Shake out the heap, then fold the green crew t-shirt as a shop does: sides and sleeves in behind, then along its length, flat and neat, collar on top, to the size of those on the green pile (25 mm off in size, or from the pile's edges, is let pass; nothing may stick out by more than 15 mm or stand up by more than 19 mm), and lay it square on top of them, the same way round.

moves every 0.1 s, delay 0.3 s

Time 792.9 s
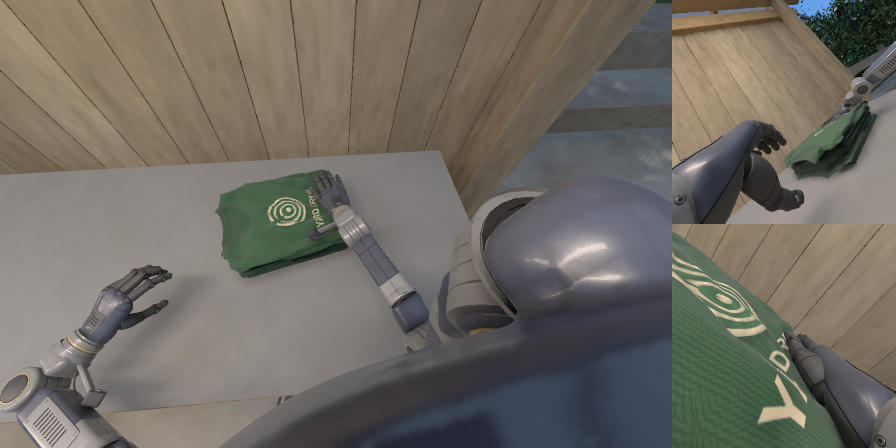C559 R493668376484589544471454584030t555604574i526644596m504654602r483645598l460623585e548629265 L401640296542561567468579448070t515496624i521411625m504411625r487410622l473413610e434627213 E472558

Ri501497504m501496503
R502503500t501499502m501497503 Lt500506500i500493500m500493500r500493500l500493498
R502495500t500499502i501496505m500498503r500499502 L500499499t500515499i500487500m500485500r500486500l500488495
R503485499499500498500t499499501 L499499497t500515499i500488500m500484500r500485500l499484493
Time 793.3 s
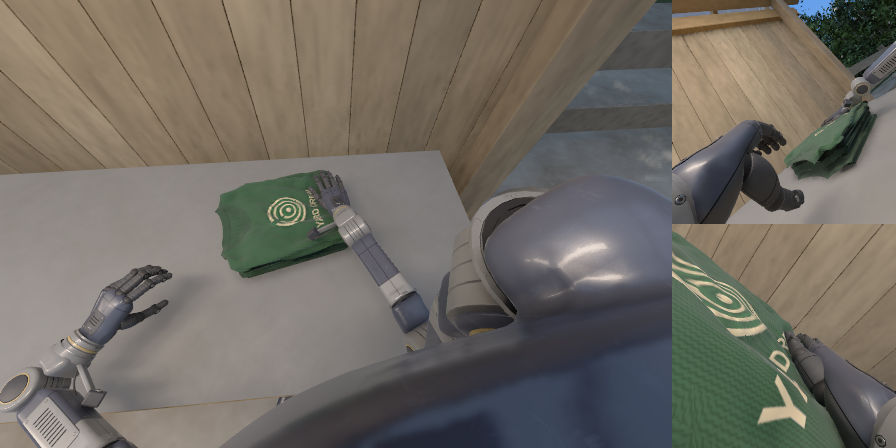C559 R493668376484589543471454584030t555604574i527644596m504654599r483645597l460623585e547629265 L401640296542561567468579448070t515496624i521411625m504411625r487410622l473413610e434627213 E472558

R504474498497500498500m500498504r500500501 L497498496
R509465494495500497500t500500499i500499501 L497497495i500496499r500496500
R515460488492500497500t501501499i499502498m500500501r500500499 L496498494
R521460481490500496500t500501499i499503497m500502499 L496498494
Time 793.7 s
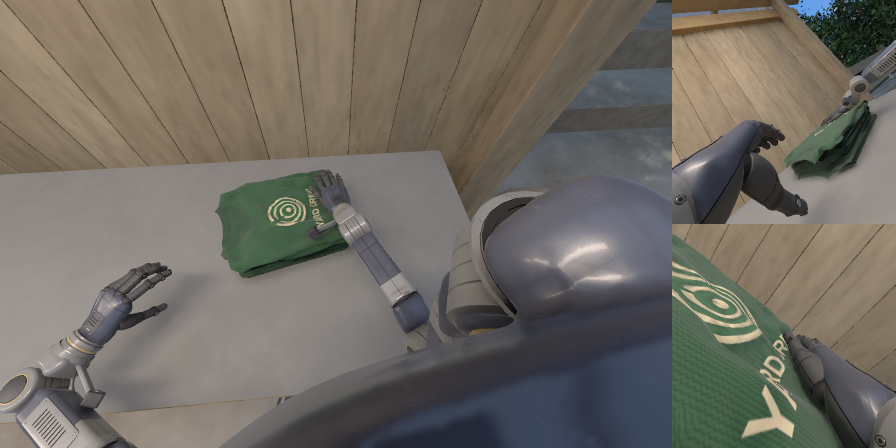C559 R493665376485590542470456584028t555603576i527642599m505652602r483645598l460623585e548629264 L401640295542561567468579448096t515509624i521398625m504397626r487397622l473403606e434627213 E472558

R525462477489500496500t501501500m500503498 L496498494
R528465476490500496500r500499500 L496498494499501500500
R529468476491500497500t501500500i500500499r499503496 L496498494
R530471476492500497500i500501499m500501499 L496498494
